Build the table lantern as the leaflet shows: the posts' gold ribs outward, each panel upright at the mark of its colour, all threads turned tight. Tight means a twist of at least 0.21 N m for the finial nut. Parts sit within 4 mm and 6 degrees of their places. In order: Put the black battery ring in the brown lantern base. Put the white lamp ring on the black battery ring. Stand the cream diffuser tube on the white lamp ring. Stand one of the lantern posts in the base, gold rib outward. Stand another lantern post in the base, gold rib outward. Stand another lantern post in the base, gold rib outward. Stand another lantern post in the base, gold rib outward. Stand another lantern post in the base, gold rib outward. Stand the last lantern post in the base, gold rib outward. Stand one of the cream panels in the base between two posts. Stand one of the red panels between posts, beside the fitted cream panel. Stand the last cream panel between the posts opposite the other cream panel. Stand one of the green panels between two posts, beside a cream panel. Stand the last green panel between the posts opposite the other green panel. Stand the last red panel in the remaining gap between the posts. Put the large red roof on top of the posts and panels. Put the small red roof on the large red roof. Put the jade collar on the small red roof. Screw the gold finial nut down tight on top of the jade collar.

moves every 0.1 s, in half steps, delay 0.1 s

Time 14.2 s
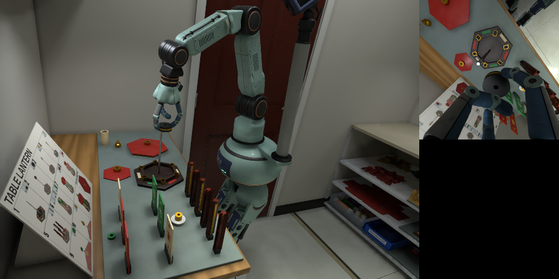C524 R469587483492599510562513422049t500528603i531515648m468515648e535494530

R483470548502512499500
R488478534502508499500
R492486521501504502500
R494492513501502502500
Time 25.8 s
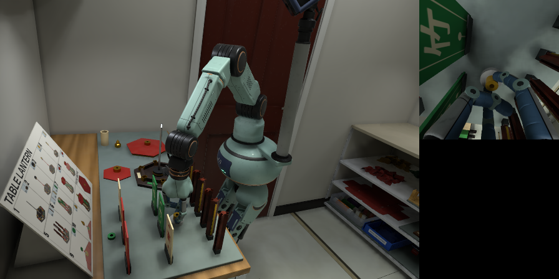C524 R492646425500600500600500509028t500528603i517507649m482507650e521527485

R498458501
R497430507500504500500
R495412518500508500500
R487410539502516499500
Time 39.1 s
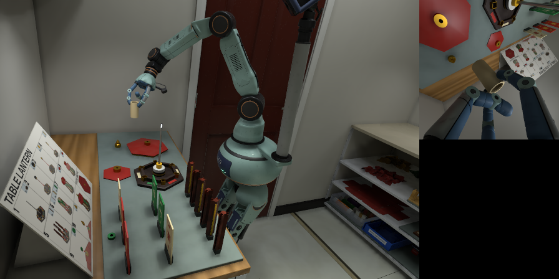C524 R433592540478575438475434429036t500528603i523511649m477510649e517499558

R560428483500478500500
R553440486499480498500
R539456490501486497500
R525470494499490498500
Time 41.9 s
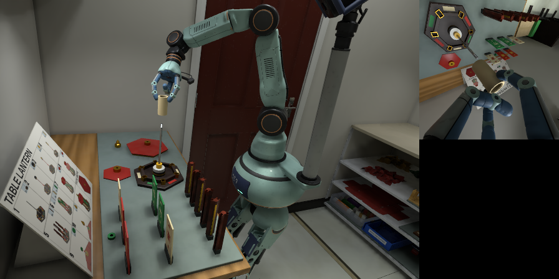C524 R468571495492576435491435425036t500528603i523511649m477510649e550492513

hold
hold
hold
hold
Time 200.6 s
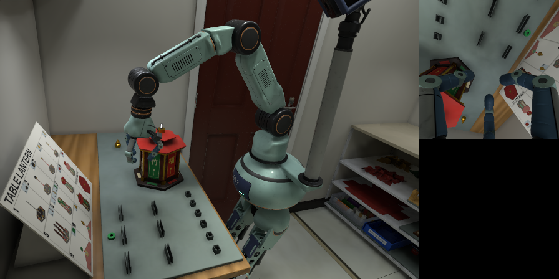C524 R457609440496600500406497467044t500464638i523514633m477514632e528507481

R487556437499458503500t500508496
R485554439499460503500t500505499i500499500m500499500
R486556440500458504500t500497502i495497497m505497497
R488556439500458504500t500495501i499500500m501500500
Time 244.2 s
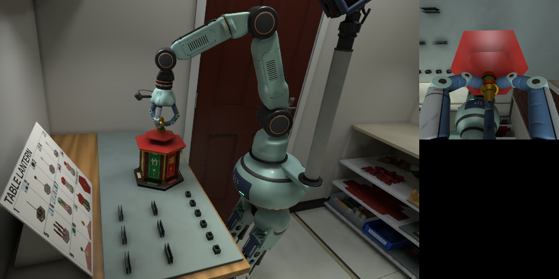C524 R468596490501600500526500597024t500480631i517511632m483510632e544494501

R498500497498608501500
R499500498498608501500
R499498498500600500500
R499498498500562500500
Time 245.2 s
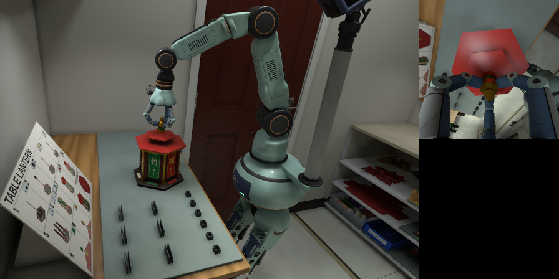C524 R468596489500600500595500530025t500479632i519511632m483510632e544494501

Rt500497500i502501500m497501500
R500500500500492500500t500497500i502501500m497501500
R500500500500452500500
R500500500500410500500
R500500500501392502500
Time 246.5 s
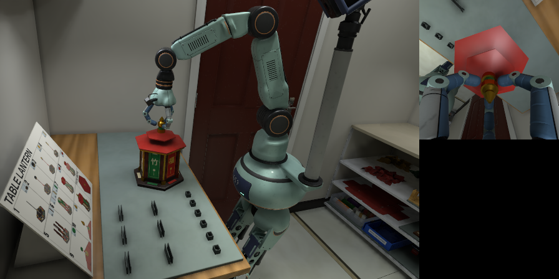C524 R468596489500600500434500575034t500475633i522512633m479512632e545494501

R498500501502390499500
R498500501502388499500
R500500500500386500500
R502500499500388500500
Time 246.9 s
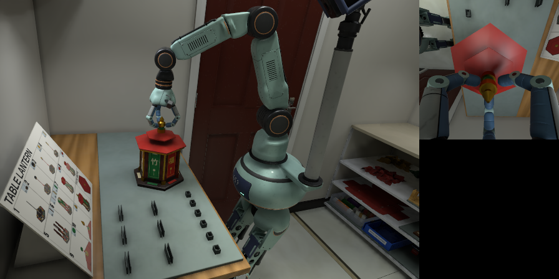C524 R467596489500600500400500499034t500475633i522513633m479512632e544494501

R500500500501390502500
R500500500501388502500
R500500500502388499500
R500500500502386499500
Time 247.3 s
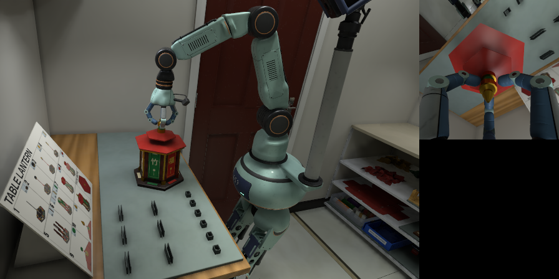C524 R468596489500600500436500423034t500475633i522513633m479512632e545494501

R500500500501388502500
R500500500501390502500
R500500500502398499500
R500500500500436500500
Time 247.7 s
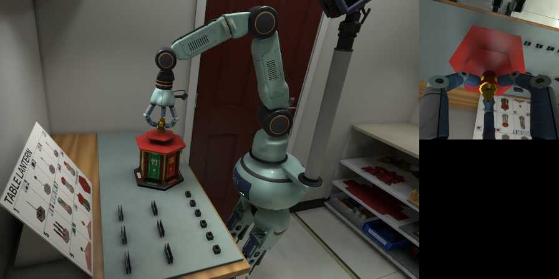C524 R468596489500600500515500401034t500475633i522513633m479512632e545494501

R500500500500478500500
hold
hold
Rt500505500i496498500m504498500
hold
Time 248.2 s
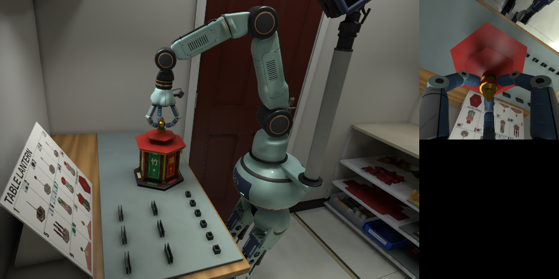C524 R468596489500600500534500406034t500475633i522513633m479512632e544494501

Rt500505500i496498500m504498500
Rt500499500i496497500m504498500
Rt500499499i499499499m500499500
Rt500505497i493496496m506496496
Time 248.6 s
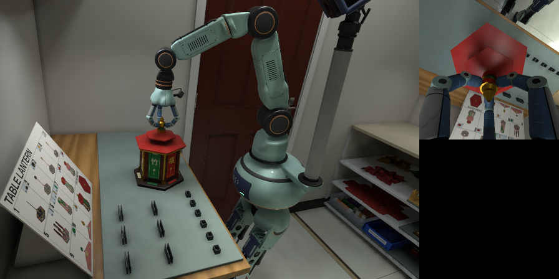C524 R468596489500600500534500406026t500478633i518511633m483510633e544494501

Rt500511493i487492490m513493490
Rt500515491i482490486m518491486
R500500500500522500500t500513492i483490487m516491488
R500498500500562500500
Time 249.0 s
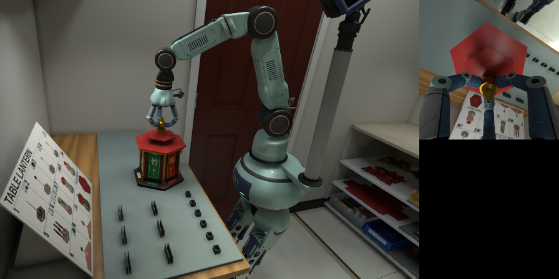C524 R468596489500600500531500405023t500480632i517510631m484509631e544494501

R500498500500590500500
R500498500498598501500
R502498499498600501500
R502498499500600500500
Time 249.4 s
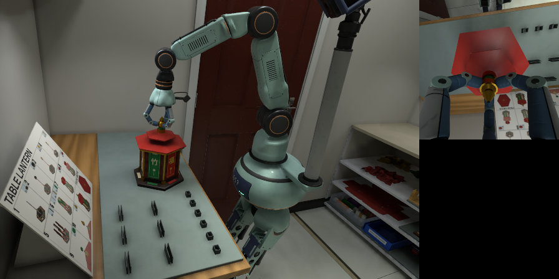C524 R467596489500600500466500406023t500480632i517509631m484509631e544494501

R501498497499600498500
R501498497497598499500
R502498499498598501500
R501498497500600500500
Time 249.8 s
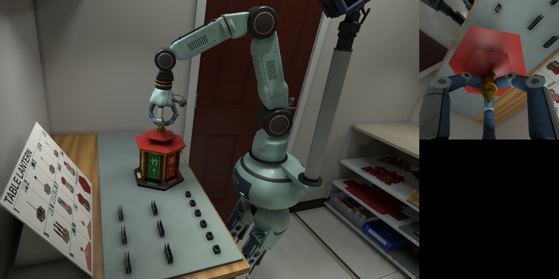C524 R467596490500600500410500456023t500480632i517510631m484509631e544494501

R501498497500600500500
R501498497500600500500
R501498497498590501500
R501498497498570501500
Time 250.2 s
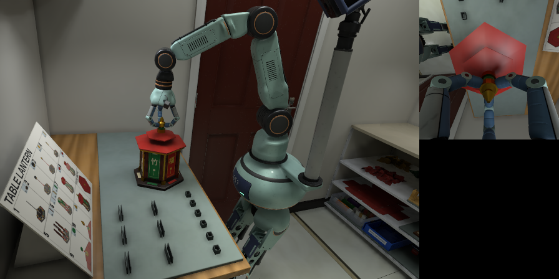C524 R467596490500600500404500530023t500480632i516510631m484509631e544494501

R500498496500558500500
R500498496500554500500
R500498496500552500500
R500498496500552500500
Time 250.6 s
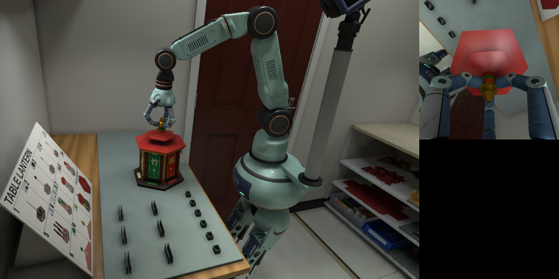C524 R468596490500600500427500569023t500480631i517509631m484510631e544494501

R500498496498554501500t500512493i484491488m515489488
R500498496498554501500
R500498496500554500500
R500498496500554500500
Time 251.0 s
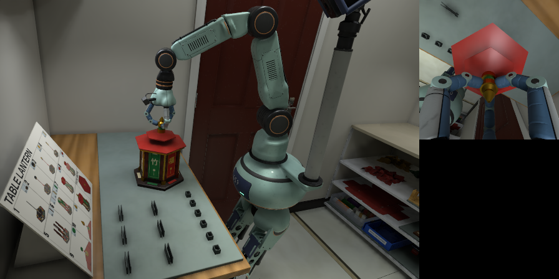C524 R468596490500600500461500592023t500480631i517509631m484510631e544494501

R500498496500552500500
R498498497500554500500
R498498497500546500500i482492487m514486488
R498498497500532500500
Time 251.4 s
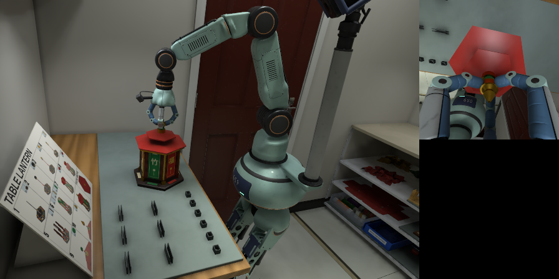C524 R468596490500600500499500600023t500480631i518508632m485512631e544494501

R498498497500522500500i481494488m513485488
R498498497500520500500
R498498497500518500500
R498498497501518502500
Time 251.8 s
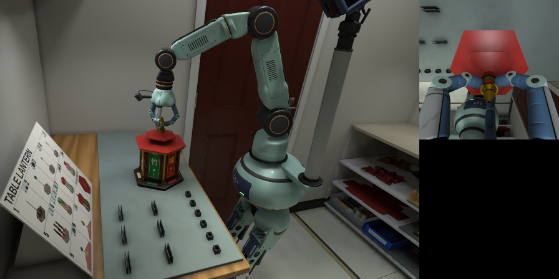C524 R468596490500600500516500599023t500480631i518508632m485512631e544494501

R498498497501518502500
R498498497500520500500m512484488
R498498497500520500500t500511494i480495487
R498498497500518500500
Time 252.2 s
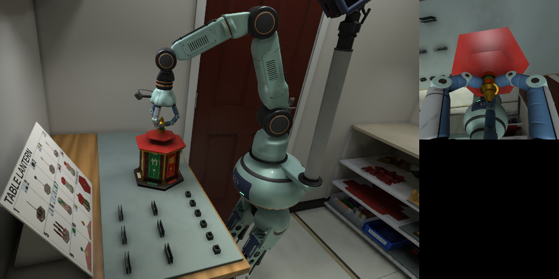C524 R468596490500600500529500596023t500480631i518508632m485512631e544494501

R498498497500518500500
R499500498500498500500
Rm512483487
hold
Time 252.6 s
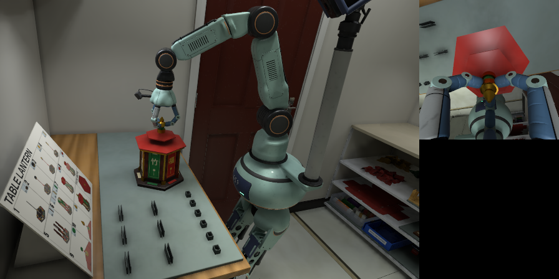C524 R468597490500600500533500594023t500480632i518509632m485511631e544494501

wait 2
Rt500510495i483495490m511486490
Rt500504498i492498497m505494497
Rt500499500i500500501m500500501
R499498498t500497500i502501500m498501500
R499482498t500495500i503502499m496501499
R502460499t500488502i511508503m486505503
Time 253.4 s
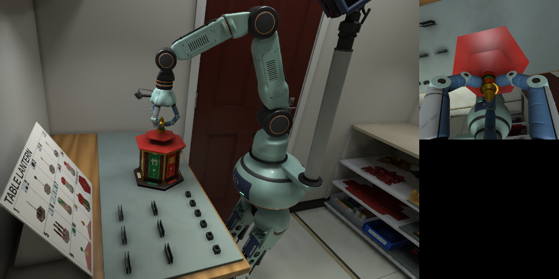C524 R468596490500600500533500594027t500478632i520509633m484513632e544494501

R503436501t500486509i521514514m474512515
R509426504t500482513i517511513m480510514
R535432514t500488511i510507509m490506509
R560450524
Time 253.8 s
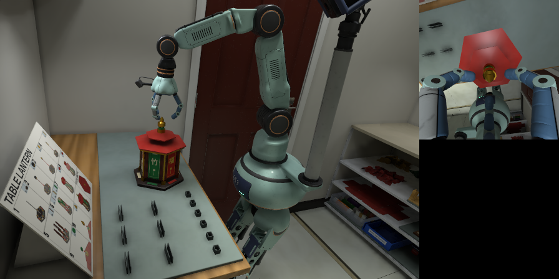C524 R469583490500600500533500594068t500462641i538521644m461522645e550492502

R577464532i500500501m501499501
R582476533
R577482532t500499500
R566484527t500499500
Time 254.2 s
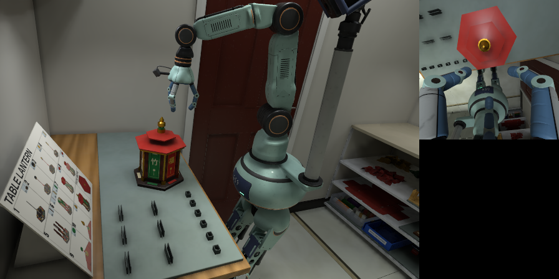C524 R484575496499600500533501594074t500456647i540523647m461523647e568488505

R550488520
R535492514
R522494510
R513496506
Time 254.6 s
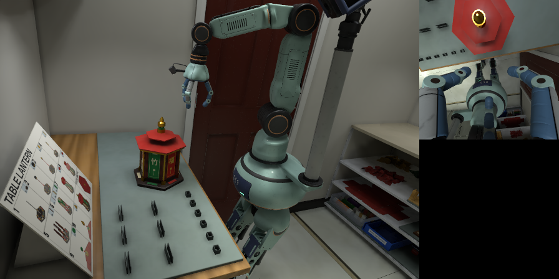C524 R496572501499600500533500594075t500455647i540523647m461523647e580488506

R507498503
hold
hold
hold
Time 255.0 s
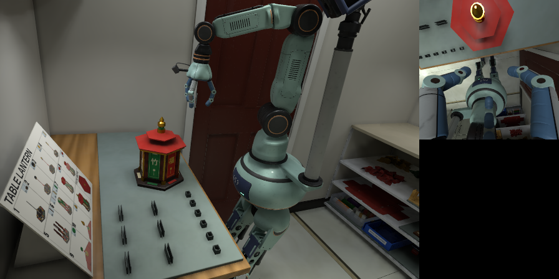C524 R498571502500600500533500594075t500455647i540523647m461523647e582488506

hold
hold
hold
hold
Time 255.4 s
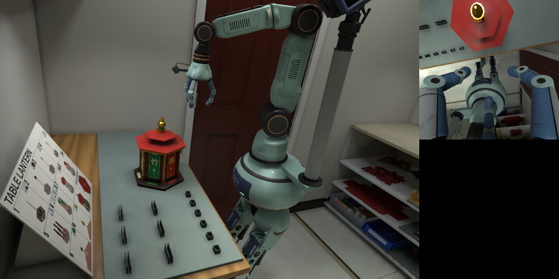C524 R498571502500600500533500594075t500455647i540523647m461523647e582488506

hold
hold
hold
hold
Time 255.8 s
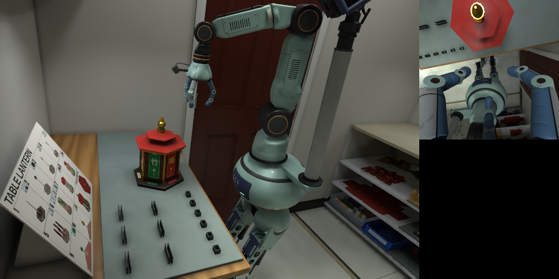C524 R498571502500600500533500594075t500455647i540523647m461523647e582488506

done
